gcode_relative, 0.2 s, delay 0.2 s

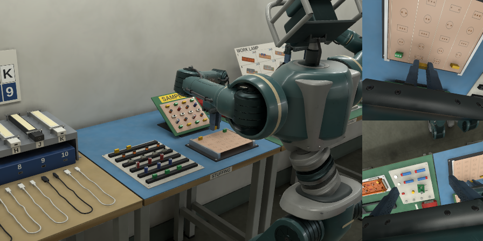R 311 -332 309, 0 0 -100, 0 100 0, 110. L 485 -77 59, 0 1 -100, 0 100 1, 17. Base. Camera -688 1099 732, 71 -60 -37, -64 -77 3

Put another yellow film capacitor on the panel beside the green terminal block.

T2 G91 G1 X-0.7 Y-1.0 Z-4.0 A0.0 B0.0 C0.0 S15.2
